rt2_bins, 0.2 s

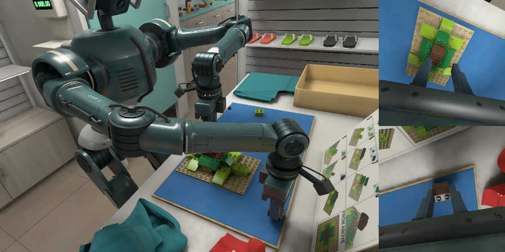R 615 -140 47, 0 0 -100, -6 -100 0, 30. L 380 -16 132, 0 0 -100, -13 99 0, 40. Base. Camera 667 -559 543, -47 70 -53, 86 51 -9

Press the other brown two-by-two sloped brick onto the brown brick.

0 99 143 147 128 128 130 254 134 169 126 127 127 180 161 128 128 128
